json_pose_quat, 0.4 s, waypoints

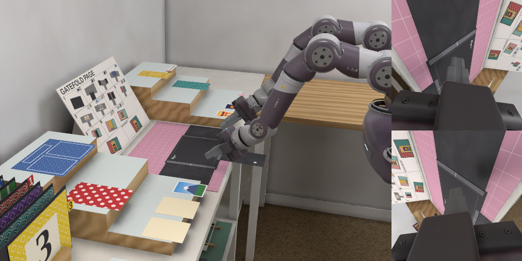R 625 -138 58, 74 24 -63, -60 -19 -78, 0. L 624 105 59, 75 -24 -62, 59 -19 78, 0. Base. Camera 379 1340 713, 21 -89 -41, -97 -24 2
{"right": {"position": [0.625, -0.138, 0.058], "rotation": [0.351, -0.728, 0.532, -0.253], "gripper": 0.000}, "left": {"position": [0.624, 0.105, 0.059], "rotation": [0.351, 0.728, 0.530, 0.257], "gripper": 0.000}, "base": [0.000, 0.000, 0.000]}

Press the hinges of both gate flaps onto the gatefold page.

{"right": {"position": [0.675, -0.119, 0.034], "rotation": [0.355, -0.717, 0.555, -0.227]}, "left": {"position": [0.674, 0.086, 0.034], "rotation": [0.357, 0.717, 0.554, 0.228]}}
